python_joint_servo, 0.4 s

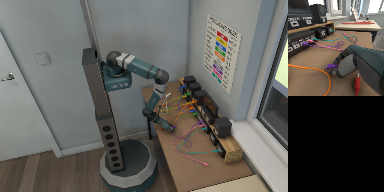R joints 38 97 110 -83 58, 393 -210 12, 69 11 -71, 17 -99 0, 9, tips 18 28 124, 16 63 124, 7 42 67. Torso joints 802. Base. Camera 41 -1329 1219, 11 79 -60, 97 -21 -9
arm.servo_j([0.656, 1.693, 1.924, -1.441, 1.017])
arm.gripper.move(0.009)
arm.move_thumb(0.018, 0.028, 0.124)
arm.move_index(0.016, 0.063, 0.124)
arm.move_middle(0.007, 0.042, 0.067)
torso.move(0.802)
base.move(0.000, 0.000, 0.000)

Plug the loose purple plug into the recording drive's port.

arm.servo_j([0.656, 1.737, 1.888, -1.504, 1.084])
arm.gripper.move(0.000)
arm.move_thumb(0.016, 0.041, 0.121)
arm.move_index(0.017, 0.056, 0.122)
arm.move_middle(0.006, 0.043, 0.071)
